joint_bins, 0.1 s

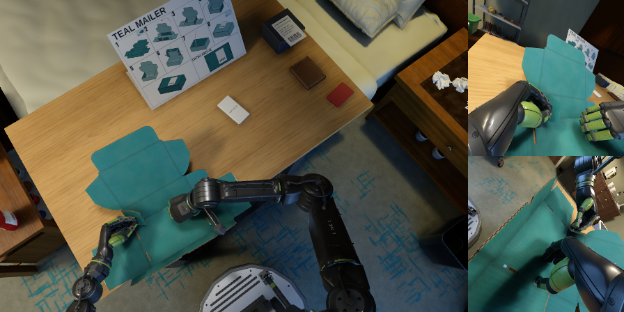R joints 59 30 -67 97 66 -70 -27, 480 -53 23, 16 -20 -97, 14 97 -18, 39, tips 15 19 125, 21 73 125, 4 74 126, -12 75 122, -28 77 109. L joints 60 52 -88 90 -15 9 156, 542 111 52, -1 -90 -44, -100 1 -1, 0, tips 15 -44 123, 21 -55 125, 4 -53 124, -12 -51 121, -28 -53 110. Torso joints 360. Base. Camera 264 -67 1125, 25 -18 -95, -58 -81 1

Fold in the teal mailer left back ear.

128 128 128 128 128 128 128 143 128 128 128 128 128 128 128 128 128 128 128 128 128 128 128 128 129 128 128 128 129 128 11 128 132 129 129 125 128 128 126 128 128 124 128 128 125 128 128 128 128 128
